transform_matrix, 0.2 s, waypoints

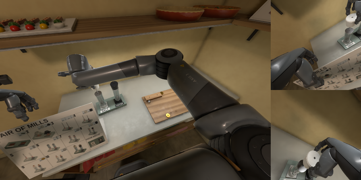R 610 112 287, 1 0 -100, 99 -15 1, 33, tips 17 12 123, 26 77 125, 6 45 64, -14 43 56. L 434 356 337, -34 -9 -94, -90 -26 35, 59, tips 17 -9 124, 27 -85 125, 6 -85 125, -16 -85 121. Base. Head -16 47. Camera 127 -22 678, 66 -19 -73, -28 -96 0
right matrix: 0.150 0.989 0.009 0.610 0.989 -0.150 -0.002 0.112 -0.001 0.010 -1.000 0.287; gripper: 0.033; thumb: 0.017 0.012 0.123; index: 0.026 0.077 0.125; middle: 0.006 0.045 0.064; ring: -0.014 0.043 0.056
left matrix: 0.274 -0.901 -0.337 0.434 -0.962 -0.260 -0.086 0.356 -0.010 0.348 -0.937 0.337; gripper: 0.059; thumb: 0.017 -0.009 0.124; index: 0.027 -0.085 0.125; middle: 0.006 -0.085 0.125; ring: -0.016 -0.085 0.121
base: 0.000 0.000 0.000
head: -0.280 0.820

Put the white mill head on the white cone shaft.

right matrix: 0.149 0.989 0.010 0.610 0.989 -0.149 -0.002 0.112 -0.001 0.010 -1.000 0.272; gripper: 0.017; thumb: 0.019 0.023 0.122; index: 0.025 0.066 0.124; ring: -0.013 0.043 0.056
left matrix: 0.274 -0.901 -0.337 0.433 -0.962 -0.260 -0.086 0.356 -0.010 0.348 -0.938 0.337; gripper: 0.060
